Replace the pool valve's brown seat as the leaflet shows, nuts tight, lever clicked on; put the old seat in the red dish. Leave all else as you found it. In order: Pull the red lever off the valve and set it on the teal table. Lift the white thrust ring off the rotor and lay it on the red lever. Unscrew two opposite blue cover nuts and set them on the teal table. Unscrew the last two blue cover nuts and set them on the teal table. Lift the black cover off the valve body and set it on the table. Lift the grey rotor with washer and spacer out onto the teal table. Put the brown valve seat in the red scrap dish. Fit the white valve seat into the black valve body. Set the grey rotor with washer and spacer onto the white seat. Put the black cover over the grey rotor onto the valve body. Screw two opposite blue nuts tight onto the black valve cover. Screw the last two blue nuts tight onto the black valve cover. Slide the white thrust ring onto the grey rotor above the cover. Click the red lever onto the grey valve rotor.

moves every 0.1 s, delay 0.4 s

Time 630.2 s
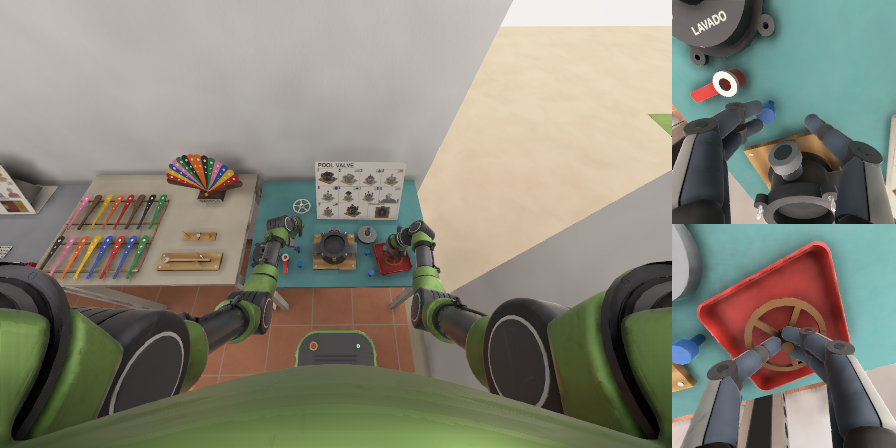C560 R565749351507600499598493483003t500489644i512506645m488512646e561652274 L454742366497600495542505591045t500532645i512469646m488469647e445652273 E500560

hold
hold
Rt500510496m500489496
R500500499500499500500t500503499i500499500m500496499
Rt500499500i500501500m500501500
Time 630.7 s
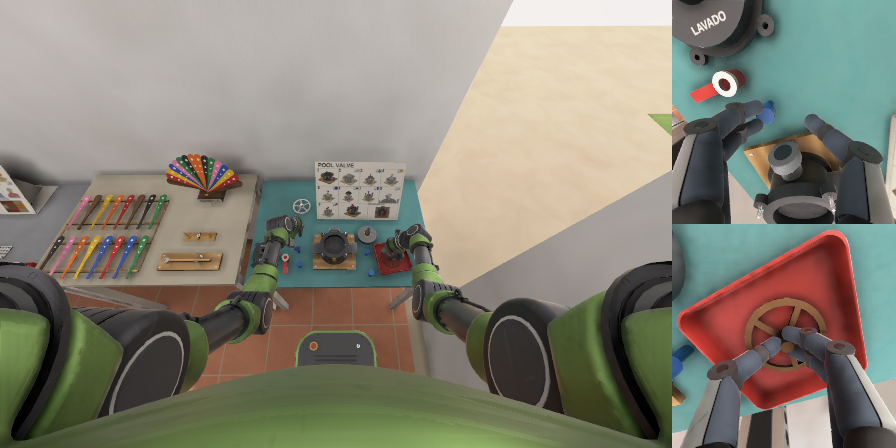C560 R565755351507600499598493483003t500489644i512507646m488512646e562650278 L454742366497600495542505591045t500532645i512469646m488469647e445652273 E500560

Rt500498500i500502500m500502500
Rt500497500i500504500m500503500
R499499499t500496500i500505500m500504500
R499495499t500488500i500518500m500512500
R499491499t500490501i500520501m500514501
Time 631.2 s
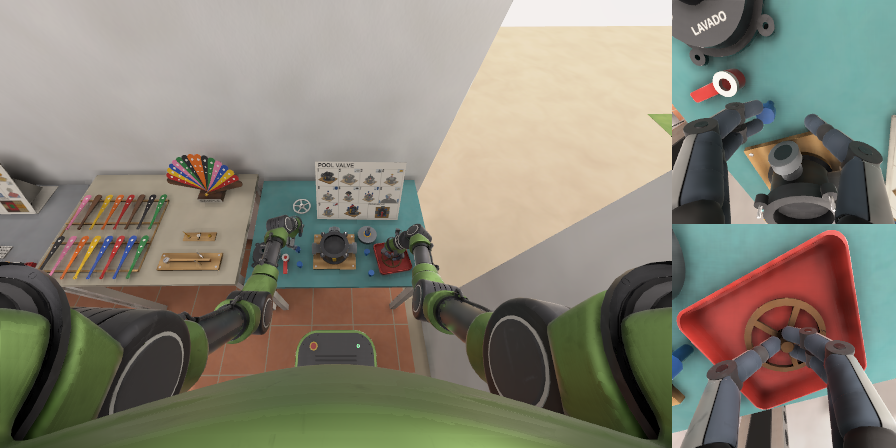C560 R565755351507600500598493484005t500488645i512507646m488513646e562650278 L454742366498600495542505591045t500532645i512469646m488469647e445652273 E500560

R500485499i500518501m500512501
R500481498i500505501m500502501
R500477492500504501500i500499500m500498500
R500476484501510502500m500496500
R501480470501519504500
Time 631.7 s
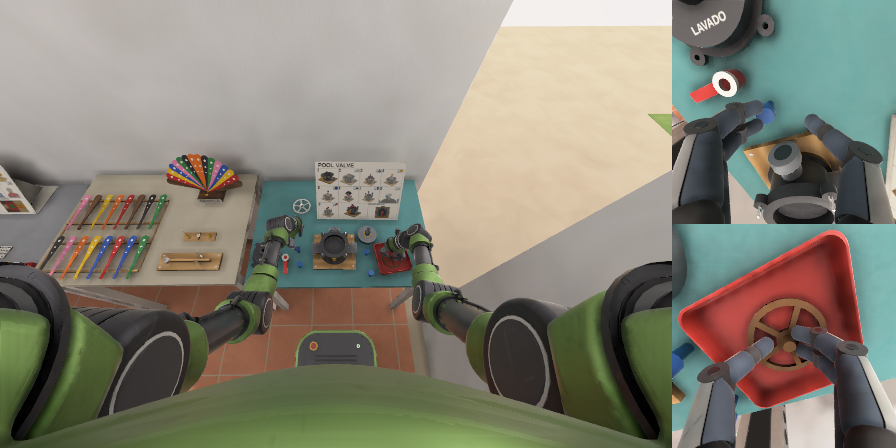C560 R565754351507600499598493484027t500478645i512520646m488523646e562651277 L454742366497600495542505591045t500532645i512469646m488469647e445652273 E500560

R501487458502526505500i500498500
R501492457501526505500
R501495464501522504500
R501497477501515502500
L500500500
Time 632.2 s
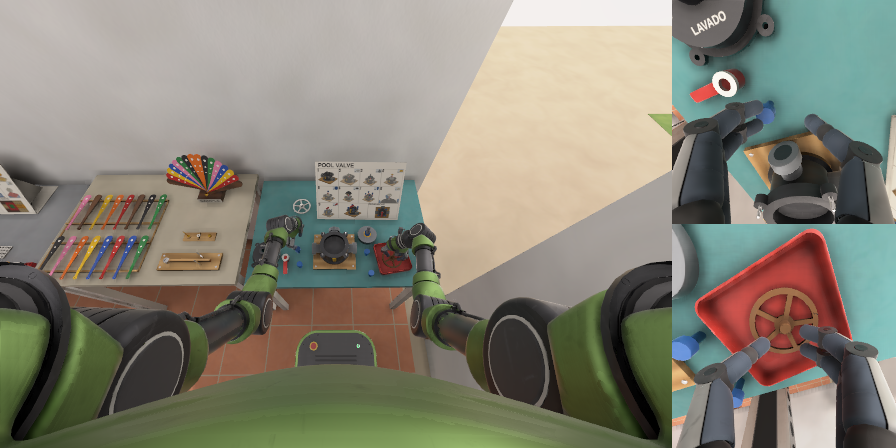C560 R565746347506600500597494476032t500476646i512525646m488525647e560654266 L454742366498600495542505591045t500532645i512469646m488469647e445652272 E500560

hold
hold
hold
hold
hold
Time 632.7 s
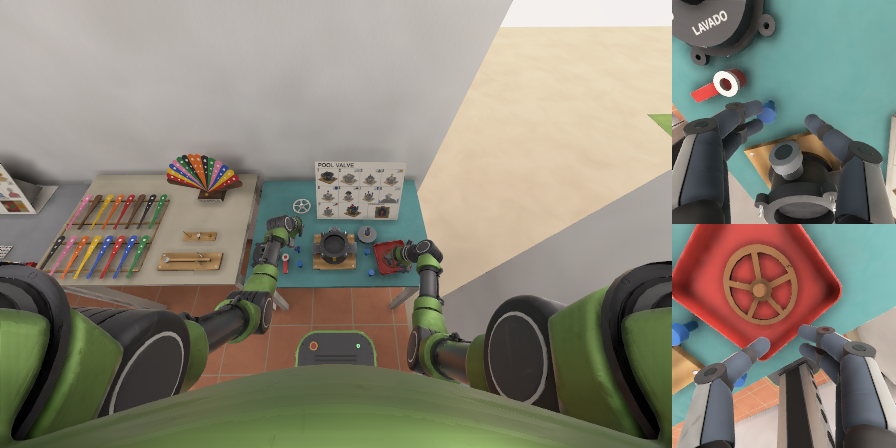C560 R565744336501600500587499451031t500476646i512524646m488524647e556657250 L454742367498600495542505591045t500532645i512469646m488469647e445652273 E500560

B505500500
B514500500
B525500500
B534500500
B542501500
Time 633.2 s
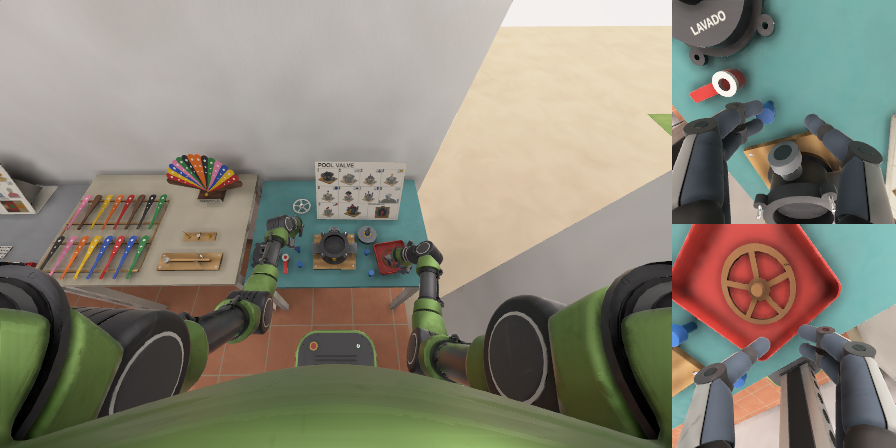C560 R565744335501600500587499450031t500476646i512524646m488524647e556657249 L454742367498600495542505591045t500532645i512469646m488469647e445652273 E500560

B549501500
B554501501
B556500501
B556500500
B555500500
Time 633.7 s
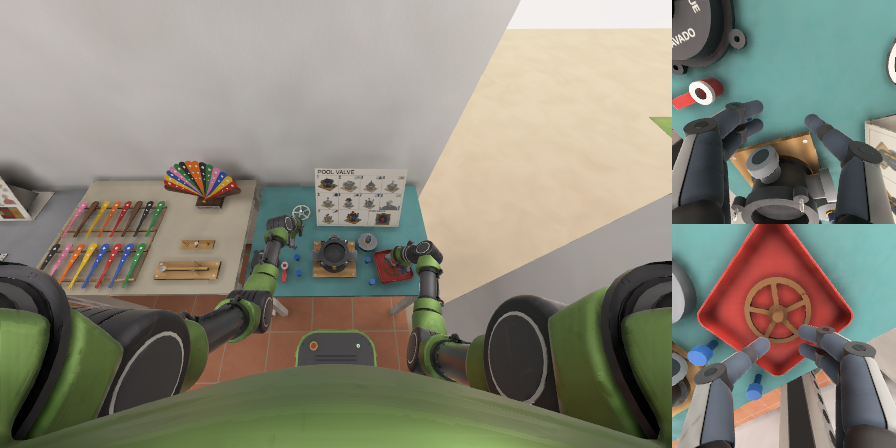C560 R565744336501600501587499450031t500476646i512524646m488524647e556657251 L454742368497600496542505591045t500532645i512469646m488469647e445652275 E500560

B553501500
B548501500
B540500500
B532500500
B523500500
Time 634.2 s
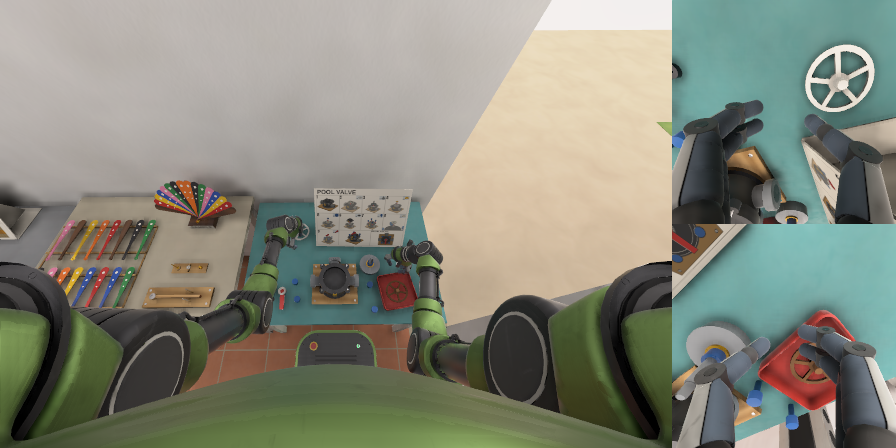C560 R565744335501600500587499450031t500476646i512524646m488524647e556657249 L454742366498600495542505591045t500532645i512469646m488469647e445652273 E500560

B512500500
hold
hold
hold
hold
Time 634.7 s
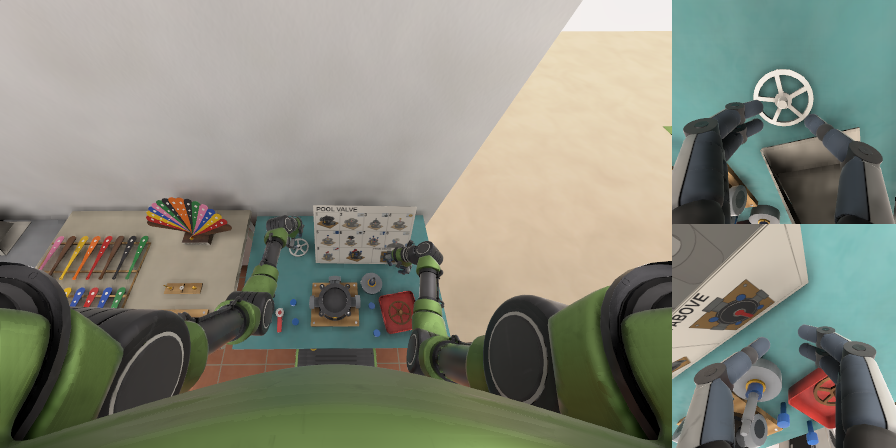C560 R565744334501600500587499450031t500476646i512524646m488524647e556657247 L454742365498600495542505591045t500532645i512469646m488469647e445652271 E500560

hold
hold
hold
hold
hold
